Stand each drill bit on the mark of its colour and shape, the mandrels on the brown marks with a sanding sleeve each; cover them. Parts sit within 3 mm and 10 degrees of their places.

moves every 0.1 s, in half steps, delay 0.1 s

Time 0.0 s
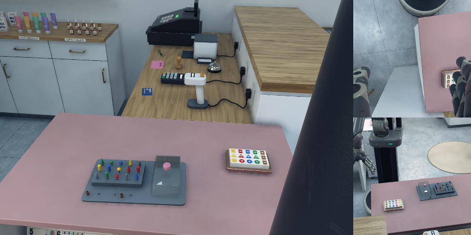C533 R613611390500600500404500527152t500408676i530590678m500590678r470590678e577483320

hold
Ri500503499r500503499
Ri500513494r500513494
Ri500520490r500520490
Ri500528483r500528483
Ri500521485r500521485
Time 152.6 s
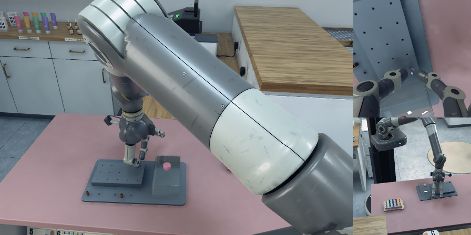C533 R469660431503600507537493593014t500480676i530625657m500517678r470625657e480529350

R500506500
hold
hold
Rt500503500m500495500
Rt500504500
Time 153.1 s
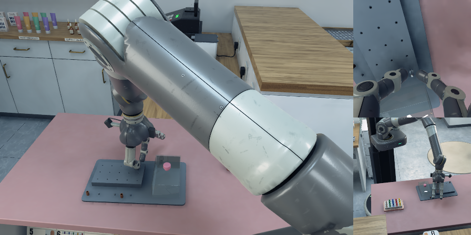C533 R469661431503600507537493593014t500480676i530625657m500517678r470625657e480530350

Rt500504500m500495500
Rt500504501m500494500
Rt500504500m500494500
Rt500505500m500498500
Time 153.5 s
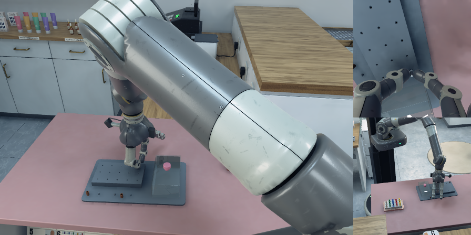C533 R469661431503600507537493593004t500484676i530625657m500511679r470625657e480530350

Rt500502499m500496498r500499501
Rt500504497i500497503m500491495r500496503
Rt500506496i500492507m500486493r500493506
R500486500t500507497i500491508m500488495r500493506
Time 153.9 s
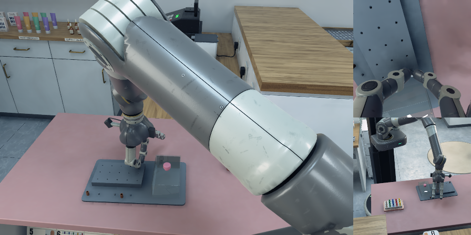C533 R469661431503600507536493593002t500485676i530623659m500510678r470622659e480530350

R502468500i500491507r500492506
R508448499498502502500i500492506r500492506e506472485
R520438502498504500500i500493505r500492506e512464483
R549442503500508500500i500493505r500492505
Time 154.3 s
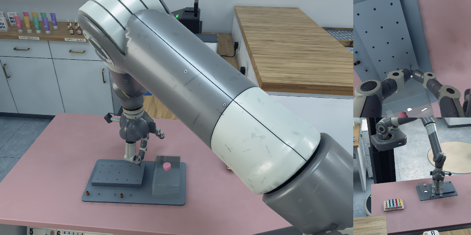C533 R470652431502600506538493592001t500486675i530612667m500510678r470613667e482524347

R579456503500510500500r500493505
R597472505500512500500
R601488505498512498500i500500499r500496502
R601496503498512498500i500501499r500502499
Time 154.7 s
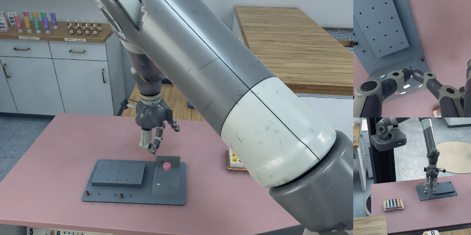C533 R488644431503600507545493589001t500486675i530607671m500510678r470606672e490515349

R601500503500510500500i500501499r500502498
R603500505500510500500i500495503r500499500e532486521
R603500503500510498500
R601500503500512498500r500495503
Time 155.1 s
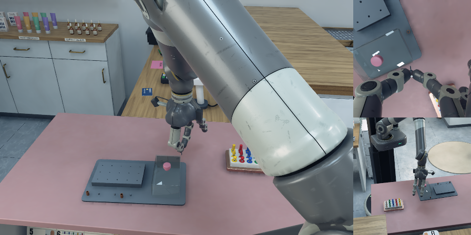C533 R510644432503600506552493585001t500486675i530605672m500510678r470604672e498512353

R601500503500512500500r500495503
R603500505500512500500
R601500505500510498500
R601498503500510498500
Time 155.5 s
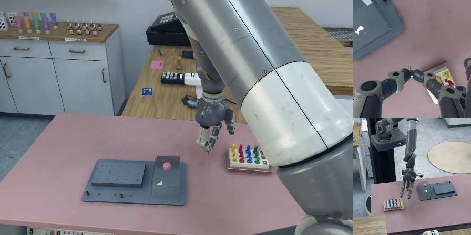C533 R533644433504600506559493580001t500486675i530602674m500510678r470599675e508510359

R601498503500512500500
R601500503500512500500
R601502503500510500500e543508527
R595502503500510500500
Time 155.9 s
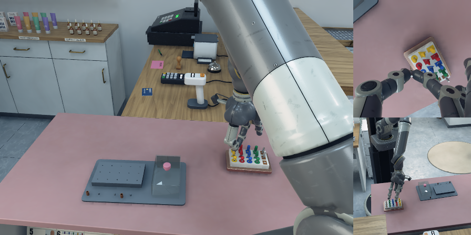C533 R555644433504600505565493575001t500486675i530602674m500510678r470599675e518510365

R587504504500510500500
R575512504500508498500
R559524502500506498500
R534532500502506500500
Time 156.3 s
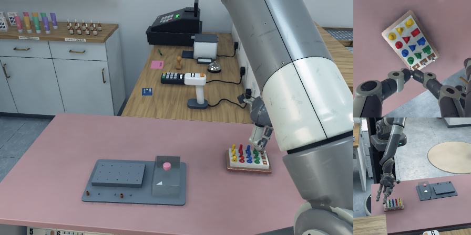C533 R573646434505600504570494571001t500486675i530602674m500510678r470599675e526513371

R516532500
R504526500
R500518500
hold
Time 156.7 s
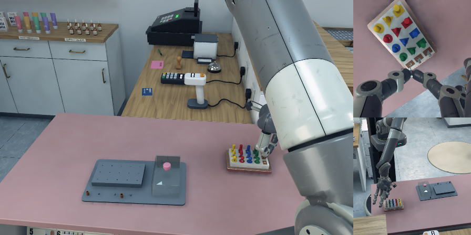C533 R576653434505600505572493569001t500486675i530602674m500510678r470599675e528516374

hold
R500500500
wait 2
R500502500
R500504502498500500500
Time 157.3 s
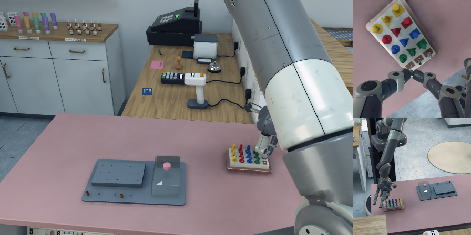C533 R576653434505600505572493569001t500486675i530602674m500510678r470599675e529517374

R500508502
R500510500
R500512498
R500514498
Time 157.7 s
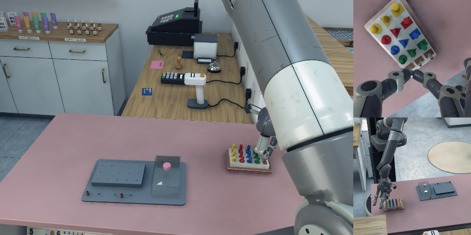C533 R576655434505600504572494569001t500486675i530602674m500510678r470599675e529518376

R498516498
R498514498
hold
hold
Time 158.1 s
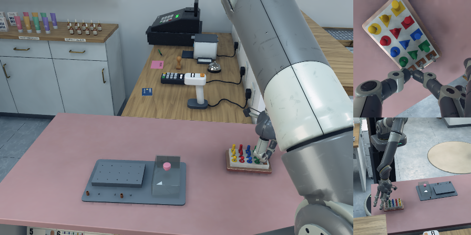C533 R576658434505600504572494569001t500486675i530602674m500510678r470599675e529520377

hold
Rt500504499m500494498
Rt500501500m500499500
Rt500498500m500501500
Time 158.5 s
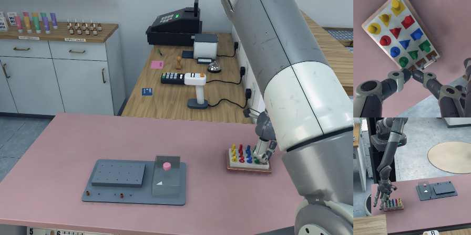C533 R576658434505600504572493569002t500485676i530602674m500510678r470599675e529520377

Rt500497500m500503500
Rt500496499m500504499
Rt500495500i500506496m500507500r500507496
Rt500497500i500513491m500505500r500514491
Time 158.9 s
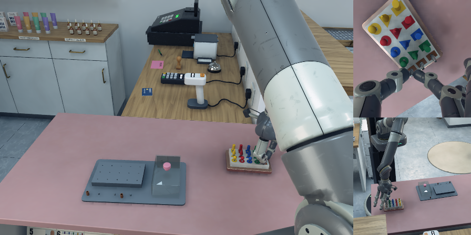C533 R576658434505600504572494569008t500482675i530602674m500514678r470599675e529520377

Ri500514491r500515491
R500492500i500515489r500514490
R500476500i500511491r500512490
R488460499500504500500r500509492
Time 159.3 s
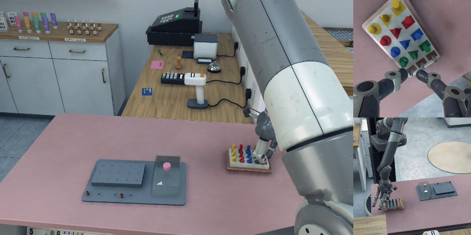C533 R576657434505600504572494569015t500480676i530619662m500518678r470616664e529518376

R470450501500510500500i500505496r500507494
R440456505498516502500
R412476508498522502500i500505496e431502476
R394494508498524500500i500502498e421514477
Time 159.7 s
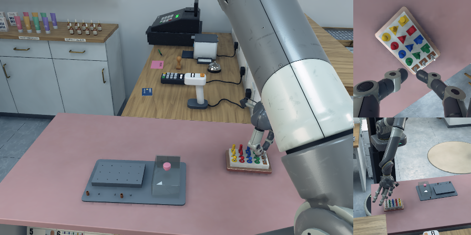C533 R567648434504600504578494562015t500480676i530623658m500518678r470625657e519515370

R388500506498524500500e427518476
R390500506498524502500i500501499e433518475
R392500506498524502500i500503497
R392500508498524502500
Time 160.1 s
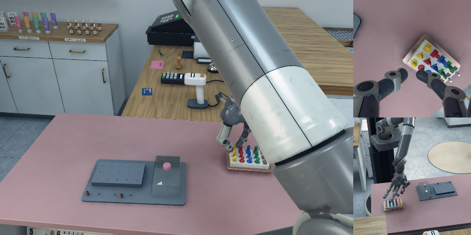C533 R543647436504600502589496546015t500480676i530622659m500518678r470625657e503518364

R390502506498524502500
R392500508500524504500
R392500506500524504500
R394500506498524502500
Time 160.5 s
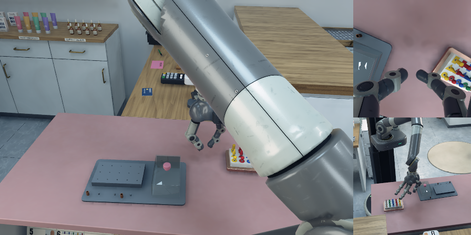C533 R518647438502600501596498528015t500480676i530623659m500518678r470625657e492523358

R398502507498524502500
R408502506500520504500e462530480
R420502505500518504500
R434506503500514502500
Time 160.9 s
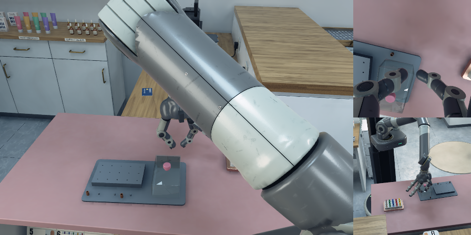C533 R497648439501600500599499512015t500480676i530623659m500518678r470625657e483530354

R450510504500510502500
R468516502500508502500
R486516502
R498512500
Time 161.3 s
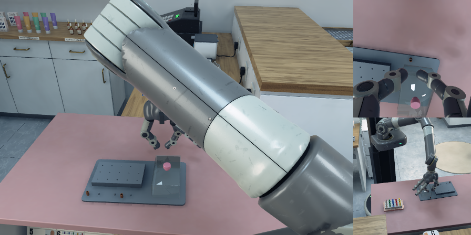C533 R487650439500600499600500504015t500480676i530623659m500518678r470625657e480534354

R502506500
hold
hold
R500506500
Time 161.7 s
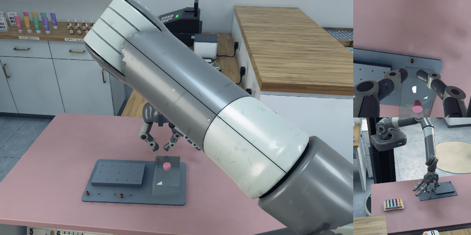C533 R487652439500600499600500504015t500480676i530623659m500518678r470625657e480535354

R500514502
R500528502
R500542500
R500548500502500500500
